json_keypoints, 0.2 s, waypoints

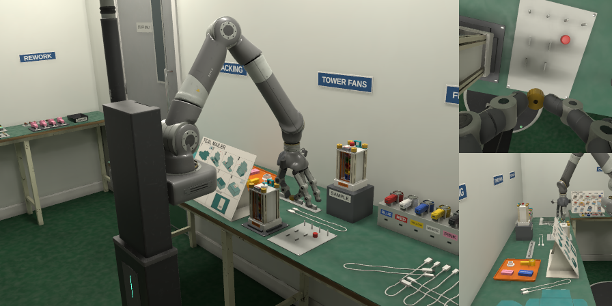R 462 -136 191, 0 0 -100, 17 -99 0, 16, tips 0 -21 175, 30 95 177, 0 19 178, -30 95 177. Base. Camera -709 -1259 881, 59 75 -31, 78 -63 -4
{"arm": {"points": [462.1, -136.1, 311.1, 459.4, -118.6, 191.0, 465.4, -154.3, 191.2], "thumb": [0.0, -20.7, 175.4], "index": [30.3, 94.8, 176.6], "middle": [0.0, 18.9, 177.5], "ring": [-30.3, 94.8, 176.6]}, "base": [0.0, 0.0, 0.000]}

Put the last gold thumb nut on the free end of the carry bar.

{"arm": {"points": [470.2, -96.6, 331.3, 465.4, -86.6, 211.3, 475.1, -106.0, 211.2], "thumb": [0.0, -13.2, 172.8], "index": [30.3, 94.9, 176.0], "middle": [0.0, 6.8, 173.2], "ring": [-30.3, 95.5, 176.0]}, "base": [-0.2, 0.0, 0.000]}
